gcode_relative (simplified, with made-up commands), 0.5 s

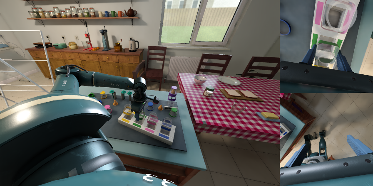R 393 -276 476, 0 0 -100, 0 -100 0, 110. L 352 337 94, 0 0 -100, -93 -36 0, 51. Base. Head 46 36. Camera 90 63 534, 56 58 -59, 72 -69 0

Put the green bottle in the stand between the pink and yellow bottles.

T2 G91 G1 X-0.1 Y0.1 Z-1.2 A0.0 B0.0 C0.0 S61.3
